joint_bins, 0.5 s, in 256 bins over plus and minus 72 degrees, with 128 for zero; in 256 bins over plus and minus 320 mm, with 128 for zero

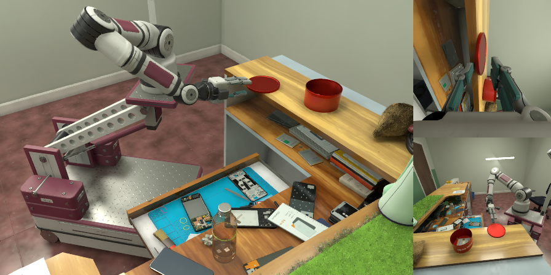R joints 104 61 56 140 57 35 -69, 644 -95 317, 70 69 -20, 14 14 98, 37. Torso joints 385. Camera 786 -1296 980, -19 78 -60, 98 22 -2

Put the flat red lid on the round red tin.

126 142 124 125 126 131 121 71 128
